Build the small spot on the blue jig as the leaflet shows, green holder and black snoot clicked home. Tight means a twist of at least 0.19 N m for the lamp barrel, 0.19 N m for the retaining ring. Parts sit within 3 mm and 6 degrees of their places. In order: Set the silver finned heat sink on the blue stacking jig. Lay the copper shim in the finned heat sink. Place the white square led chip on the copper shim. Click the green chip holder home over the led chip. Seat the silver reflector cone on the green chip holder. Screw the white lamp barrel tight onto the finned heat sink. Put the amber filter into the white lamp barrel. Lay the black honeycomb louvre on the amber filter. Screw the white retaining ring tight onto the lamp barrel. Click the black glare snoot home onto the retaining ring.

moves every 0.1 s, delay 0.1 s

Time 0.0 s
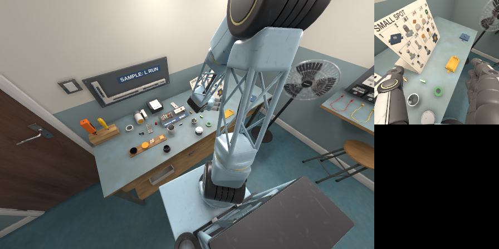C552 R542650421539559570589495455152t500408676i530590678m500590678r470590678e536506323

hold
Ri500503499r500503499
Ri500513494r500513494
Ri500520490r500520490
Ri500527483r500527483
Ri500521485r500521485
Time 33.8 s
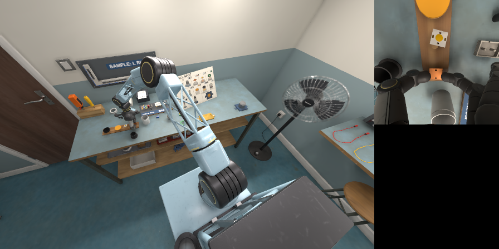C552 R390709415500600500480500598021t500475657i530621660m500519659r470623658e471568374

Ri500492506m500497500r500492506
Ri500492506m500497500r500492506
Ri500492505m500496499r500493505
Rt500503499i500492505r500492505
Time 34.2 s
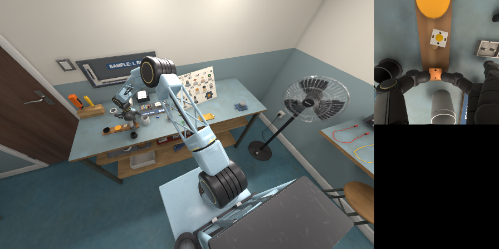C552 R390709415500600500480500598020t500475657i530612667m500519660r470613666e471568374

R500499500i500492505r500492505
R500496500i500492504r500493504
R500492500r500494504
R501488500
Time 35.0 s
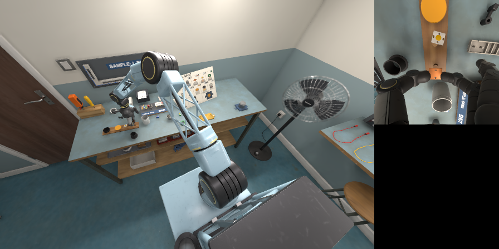C552 R390697415500600500480500598020t500475657i530600673m500519660r470601673e474562373

R504445500
R511448502
R527460507e527474495
R541474510
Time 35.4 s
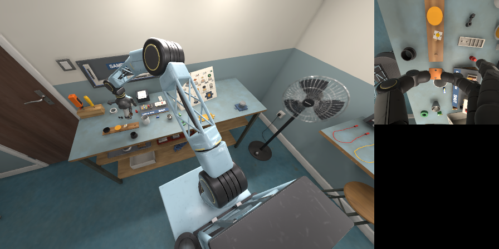C552 R393675416500600501480499598020t500475657i530600673m500519660r470601673e481550368

R552489513
R556498513499499500500
R557502513
R558501514e536487501
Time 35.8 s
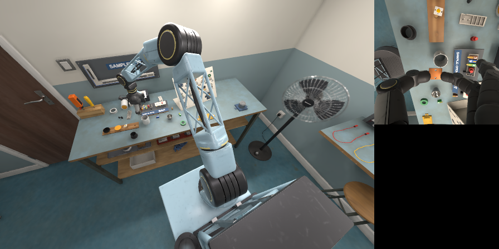C552 R415671421499600500479500598020t500475657i530600673m500519660r470601673e495541367

R557501514e536489501
R557502514500499499500e534490500
R557501513e532490499
R557501513
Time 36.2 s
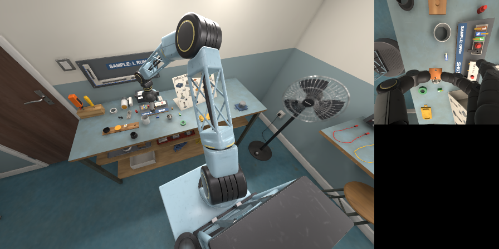C552 R439672427500600500478500597020t500475657i530600673m500519660r470601673e510536367

R557501513
R557502513499499500500
R556502513
R557501514e531497498
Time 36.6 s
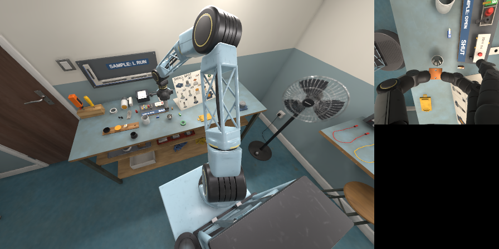C552 R463673432499600500477500597020t500475657i530600673m500519660r470601673e524532366

R557501514500500499500e531497498
R557501513e530498498
R557502513500499499500e529499497
R557502513e529500497
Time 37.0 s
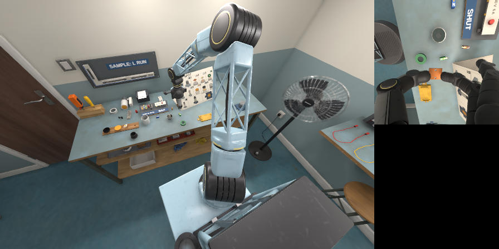C552 R487673438500600500476500597020t500475657i530600673m500519660r470601673e537530365

R557501513
R553501513
R533501508
hold
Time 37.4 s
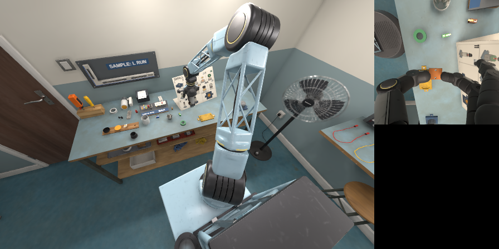C552 R510674443500600500476500597020t500475657i530600673m500519660r470601673e549531364

R499500500
hold
R505500501
R524500506500499500500
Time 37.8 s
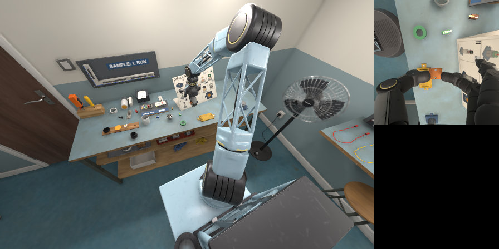C552 R511674444500600500476500597020t500475657i530600673m500519660r470601673e550531364

R544500510
R557501513e531506499
R558502513
R556502513500499500500
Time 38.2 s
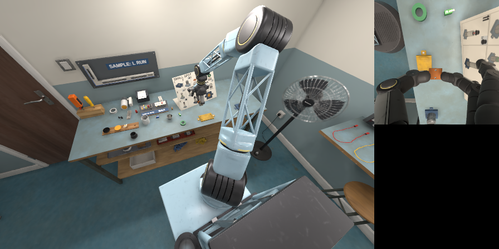C552 R529674448500600500475500597020t500475657i530600673m500519660r470601673e558532363

R555501513
R557501513
R558501513e528511499
R558502513500499499500e529513500
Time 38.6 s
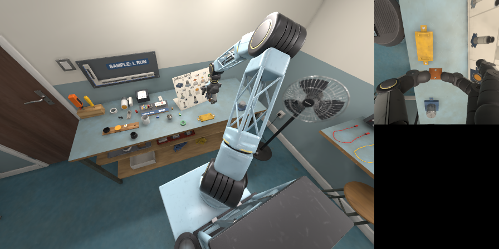C552 R553675454500600500474500596020t500475657i530600673m500519660r470601673e569535363

R557502513
R556501513
R556501513
R557502513500499500500
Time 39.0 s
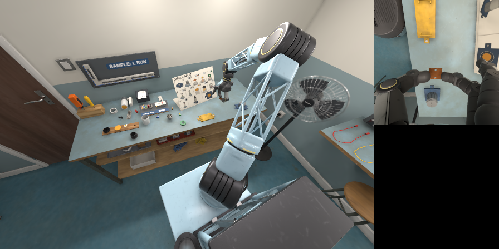C552 R577675459500600500473500596020t500475657i530600673m500519660r470601673e581541363

R556502513e527519501
R556502513e526521502
R557501513501500499500e523521502
R557501513
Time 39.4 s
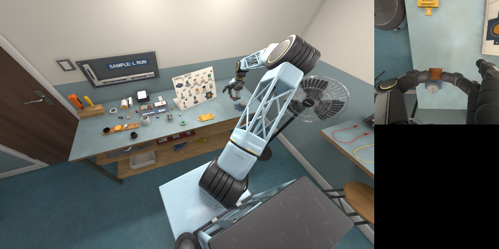C552 R601676465499600499472500596020t500475657i530600673m500519660r470601673e592550364

R556502513500499499500
R555506513
R552512512
R541523509
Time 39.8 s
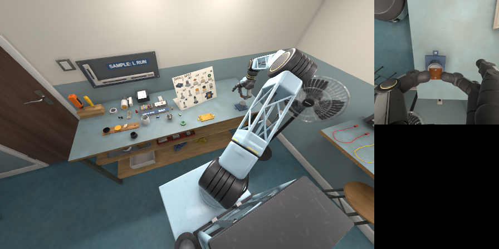C552 R625678471500600499471501596020t500475657i530600673m500519660r470601673e601561367

R526533506e515531508
R512532504501499499500e510523506
R503524501
R499511500
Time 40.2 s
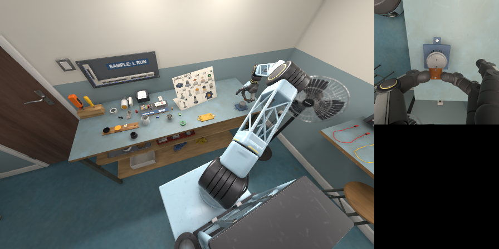C552 R635690473500600499470500595020t500475657i530600673m500519660r470601674e606574371

hold
hold
hold
hold
hold
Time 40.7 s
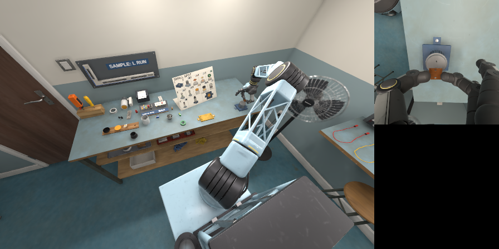C552 R635692473500600500470500595020t500475657i530600673m500519660r470601674e607575371

hold
R493503498500501500500
R487505497500502500500
R489505497
R495504499
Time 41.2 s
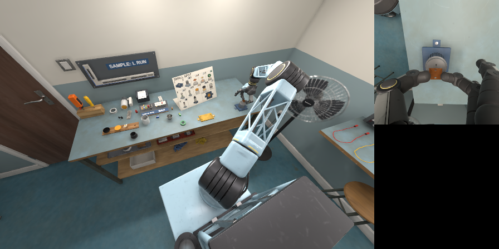C552 R632693472500600500471500596020t500475657i530600673m500519660r470601674e606574371

R499503499
R500502500
R501502500
R501502500
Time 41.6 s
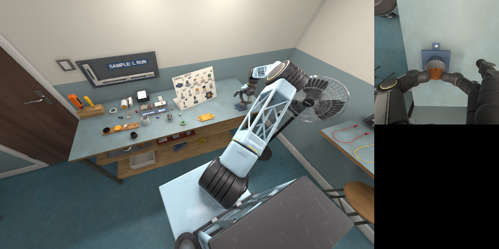C552 R631695472500600500472500596020t500475657i530600673m500519660r470601674e606574371

R501502500
R500502500
R500502500
R500502500
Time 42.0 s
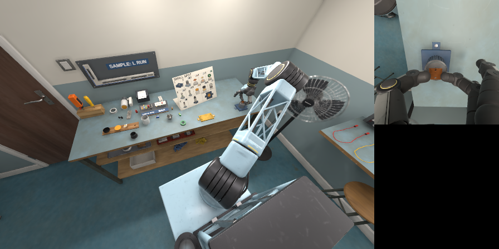C552 R631696472500600500472500596020t500475657i530600673m500519660r470601674e606575372

R500502500
R500502500
hold
R499500500
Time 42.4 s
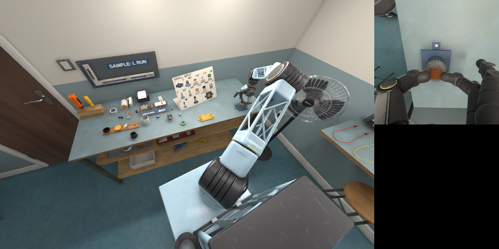C552 R632697472500600500472500596020t500475657i530600673m500519660r470601674e606575372

hold
hold
R500500500
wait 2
Rt500501500m500498499
R500500500t500500499m500499500
Rt500499500m500501500
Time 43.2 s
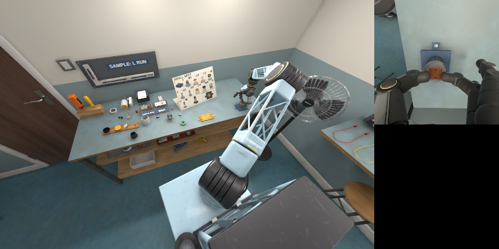C552 R631697472500600500472500596020t500475657i530600673m500519660r470601674e606575372

hold
Rt500498500m500502500
Rt500498500m500502500
Rt500495500i500505498m500506500r500504498
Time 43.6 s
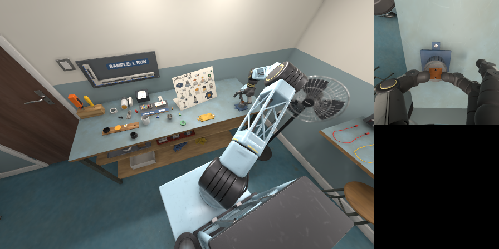C552 R631697472500600500472500596022t500474657i530600673m500520660r470601674e606575372

Rt500494500i500513493m500508500r500514492
Rt500496501i500515490r500516489
Rt500499501i500516489r500513491
Ri500512491r500509492
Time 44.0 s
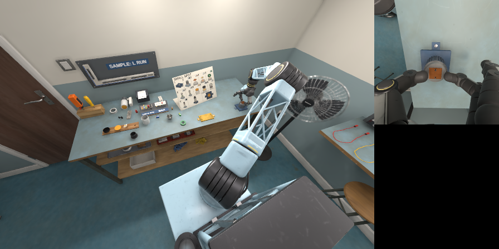C552 R631697472500600500472500596034t500469657i530611668m500527660r470614666e606575372

Ri500508494r500510492
R500501499i500504496r500508493
Rr500505496
R500501500r500504496
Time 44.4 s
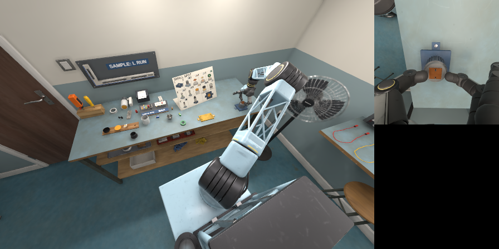C552 R631697472500600500472500596035t500469658i530623658m500528660r470621660e606575372

Rr500502498
Rr500501499
Ri500501500
Rm500501501
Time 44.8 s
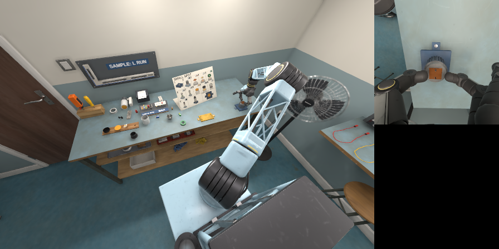C552 R631697472500600500472500596035t500469658i530624657m500528660r470625657e606575372

R500499500t500497500m500505501
R500495500t500496500
R497488499500497500500t500497500m500505500
R494480498500493500500m500501500
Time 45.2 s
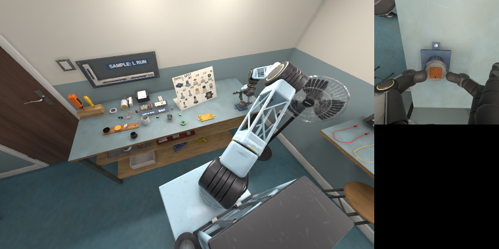C552 R631696472500600500471500596041t500467658i530625657m500532661r470625657e606575372

R484475496500485499500
R469474493499475497500m500499500
R454478490499469497500e488469489
R447484488499470497500e487471490
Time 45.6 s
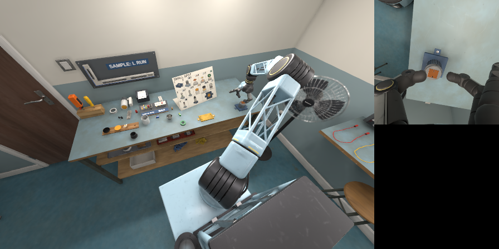C552 R622686470503600500446501584043t500466658i530625657m500532660r470625657e603566369

R446490487498475498500e485475492
R444493487498479498500e483478495
R442495488498481499500
R442496487498483499500
